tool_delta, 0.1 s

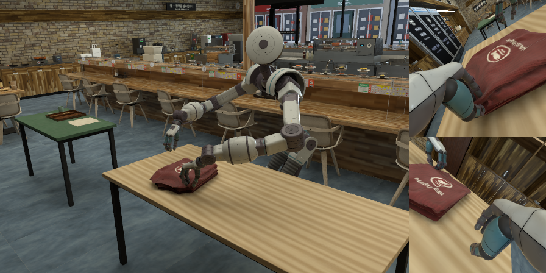R -260 806 2294, -8 98 -15, -51 -17 -84, 36, tips 21 29 153, 30 86 154, 6 86 155. L -114 847 1806, -12 99 8, 85 14 -51, 20, tips 21 -33 154, 30 -75 155, 6 -74 154. Base. Camera 909, -1 30 95, 100 4 0

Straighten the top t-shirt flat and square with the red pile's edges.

R500500500500500500499t500501500i500500500m500500500 L500499501504500500483t500498499i500505500m500505500
